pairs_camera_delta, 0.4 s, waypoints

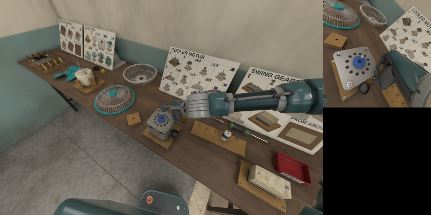R 60 50 547, -13 67 73, -11 -74 66, 0, tips 18 36 106, 18 57 108, 6 45 63, -10 42 56, -22 42 51. Base. Camera 563, 0 -65 -76

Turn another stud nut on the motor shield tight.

position x=-1 y=+3 z=-1 rotation rx=-5.3 ry=+28.3 rz=+30.5 thumb thumb_x=+2 thumb_y=+12 thumb_z=-7 index index_x=+3 index_y=-13 index_z=-8 middle middle_x=+0 middle_y=+0 middle_z=+0 ring ring_x=+0 ring_y=+0 ring_z=+0 little little_x=+0 little_y=+0 little_z=+0 | base forward=+0 left=+0 turn_left=+0.0
